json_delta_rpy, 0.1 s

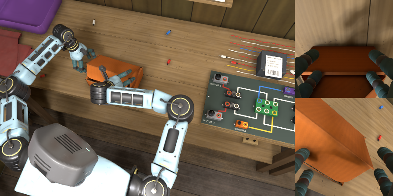R 500 29 152, 67 -7 -73, 39 -81 44, 96, tips 18 -56 130, 19 56 131, -19 56 131, -19 -56 131. L 578 232 86, -3 -25 -97, 99 -11 0, 70, tips 18 43 131, 19 -43 131, -19 -42 132, -19 44 131. Base. Camera 11 -263 1181, 38 14 -91, 25 -97 -4

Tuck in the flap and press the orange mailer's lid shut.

{"right": {"position": {"x": 2.6, "y": 0.1, "z": -7.5}, "rotation": {"roll": 0.7, "pitch": 4.8, "yaw": 0.0}, "grip": 0.85}, "left": {"middle": {"middle_x": 0.0, "middle_y": -1.0, "middle_z": -0.2}}}
